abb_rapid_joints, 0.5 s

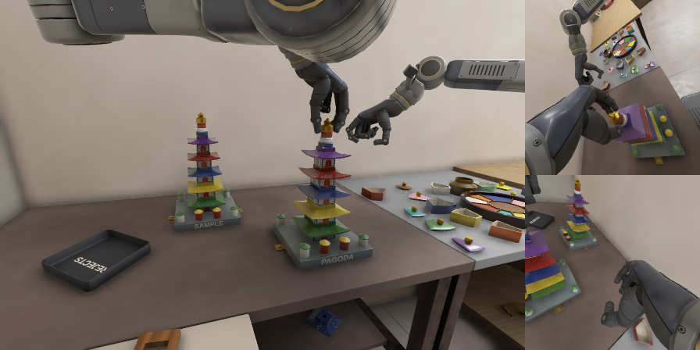R joints 64 81 -87 101 100 -57 4, 465 -153 212, -20 28 -94, 81 58 0, 24, tips 16 20 106, 17 74 107, 6 44 74, -10 41 66, -22 39 59. L joints 47 96 -77 118 102 -62 -2, 358 38 280, 1 0 -100, -25 97 0, 29, tips 16 -25 124, 24 -69 125, 6 -68 125, -10 -40 65, -22 -39 59. Torso joints 560. Camera -125 319 334, 92 -27 -29, -28 -96 1
T_ROB_R: MoveAbsJ [63.6,81.5,-86.9,101.5,99.8,-56.7,3.8], vmax, fine, tool0;
T_ROB_R: g_MoveTo 24.2;
T_ROB_R: Set_thumb [16.2,19.7,106.2];
T_ROB_R: Set_index [16.5,74.0,107.2];
T_ROB_R: Set_middle [6.4,43.7,74.2];
T_ROB_R: Set_ring [-9.6,40.5,65.7];
T_ROB_R: Set_little [-21.6,38.9,59.2];
T_ROB_L: MoveAbsJ [46.5,95.6,-76.7,118.2,102.1,-62.0,-2.5], vmax, fine, tool0;
T_ROB_L: g_MoveTo 28.7;
T_ROB_L: Set_thumb [15.5,-24.8,124.4];
T_ROB_L: Set_index [24.0,-68.5,125.1];
T_ROB_L: Set_middle [6.4,-68.4,124.9];
T_ROB_L: Set_ring [-9.9,-40.2,65.3];
T_ROB_L: Set_little [-21.7,-39.4,59.2];
Set_torso [560.3];

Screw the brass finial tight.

T_ROB_R: MoveAbsJ [63.6,81.4,-87.0,101.5,99.7,-56.7,3.8], vmax, fine, tool0;
T_ROB_R: g_MoveTo 24.4;
T_ROB_R: Set_thumb [15.8,18.9,106.6];
T_ROB_R: Set_index [16.4,74.3,107.0];
T_ROB_R: Set_middle [6.4,43.7,74.3];
T_ROB_R: Set_ring [-9.7,40.1,65.1];
T_ROB_R: Set_little [-21.2,38.9,58.7];
T_ROB_L: MoveAbsJ [45.2,100.0,-76.5,126.5,84.1,-63.7,37.3], vmax, fine, tool0;
T_ROB_L: g_MoveTo 18.2;
T_ROB_L: Set_thumb [15.5,-28.1,124.5];
T_ROB_L: Set_index [24.0,-61.2,125.2];
T_ROB_L: Set_middle [6.3,-61.0,124.9];
T_ROB_L: Set_ring [-10.4,-40.2,66.1];
T_ROB_L: Set_little [-21.5,-39.4,59.3];
